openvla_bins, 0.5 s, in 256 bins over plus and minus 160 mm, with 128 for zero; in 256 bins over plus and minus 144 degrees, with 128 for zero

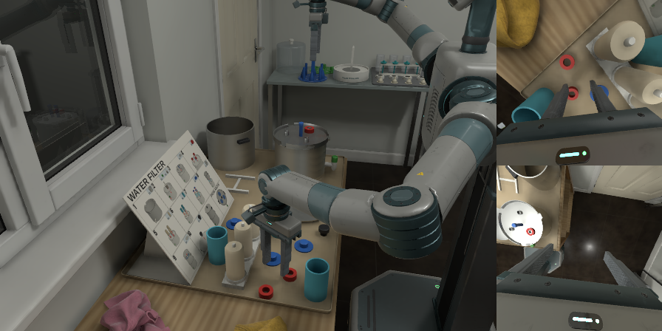R 279 -466 1635, 3 88 48, 25 -47 84, 128. L 73 265 1048, 3 88 48, -70 -33 64, 54. Base. Camera 790, -3 -88 -48

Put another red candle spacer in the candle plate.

128 128 128 128 128 128 255 150 144 139 128 128 128 107 128 128 128
